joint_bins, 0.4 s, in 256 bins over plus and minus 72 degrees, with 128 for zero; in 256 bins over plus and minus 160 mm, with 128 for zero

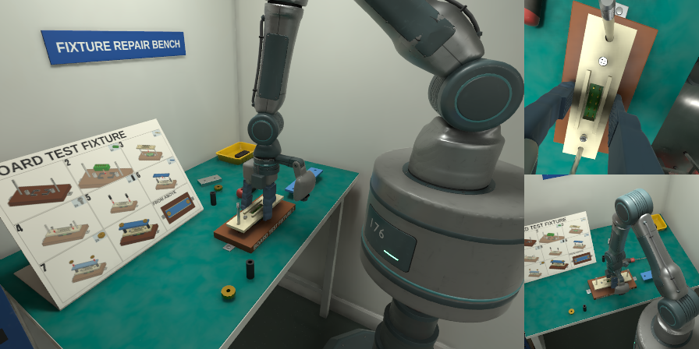R joints 35 43 128 -1 8 -72, 363 -231 39, 0 0 -100, -62 79 0, 55. Torso joints 258. Base. Camera 589 408 483, -29 -85 -43, -95 32 0

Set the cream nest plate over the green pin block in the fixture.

128 128 128 126 129 130 205 128 128 128 128
